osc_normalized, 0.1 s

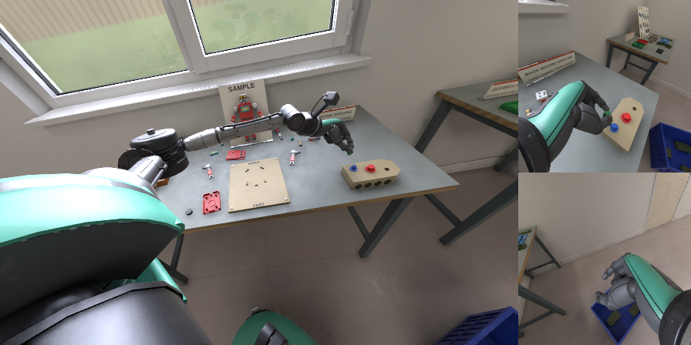R 526 -469 193, 69 4 -72, 5 -100 0, 16, tips 15 25 124, 15 69 126, 7 43 74, -10 40 66, -21 39 60. L 651 156 107, 8 -69 -72, -99 -13 1, 2, tips 15 -34 123, 16 -57 124, 6 -45 62, -10 -43 56, -22 -42 51. Base. Head 40 34. Camera 164 57 463, 49 53 -69, 63 -76 -14

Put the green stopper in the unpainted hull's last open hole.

[0.000, 0.000, 0.000, 0.000, 0.000, 0.000, 0.68, 0.000, 0.000, 0.000, 0.000, 0.000, 0.000, 0.000, 0.000, 0.000, 0.000, 0.000, 0.000, 0.000, 0.000, 0.000, 0.050, -0.138, -0.009, 0.000, 0.001, -0.010, 0.99, 0.000, 0.000, 0.000, 0.000, 0.000, 0.000, 0.000, 0.000, 0.000, 0.000, 0.000, 0.000, 0.000, 0.000, 0.000, 0.000, 0.000, 0.000, 0.000, 0.000]
